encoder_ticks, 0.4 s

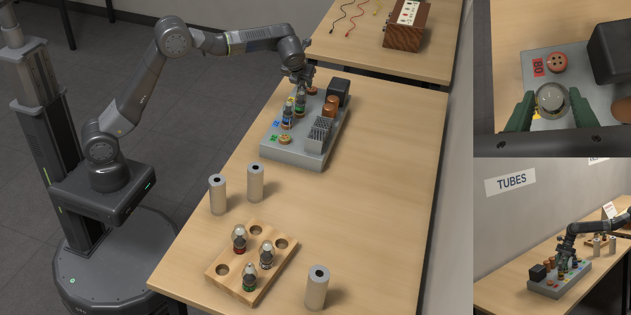R joints -40 47 43 26 65 -51, 603 493 148, 7 58 -81, 100 -10 1, 44. Torso joints 296. Base. Camera 939 -892 1029, -30 69 -66, 92 39 -1
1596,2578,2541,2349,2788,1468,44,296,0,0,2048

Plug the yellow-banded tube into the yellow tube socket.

1595,2589,2546,2349,2782,1463,34,295,0,0,2048
